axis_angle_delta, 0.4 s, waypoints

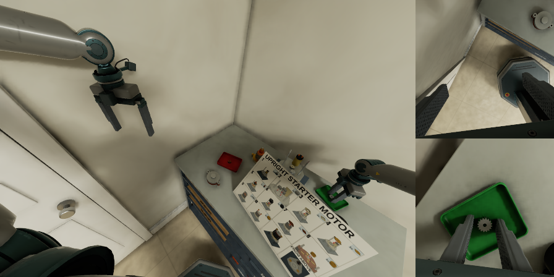R 607 -563 879, 0 0 -100, -99 10 0, 39. L 469 371 1290, 0 0 -100, 0 -100 0, 128. Base. Camera 137 17 1613, 72 16 -68, 21 -98 0

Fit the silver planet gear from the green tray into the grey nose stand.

right position: 0.0 0.0 1.2; gripper: 0.0
left position: 0.0 0.0 0.0; rotation: -0.45 -0.89 -0.02 0.1
base: 0.0 0.0 0.0
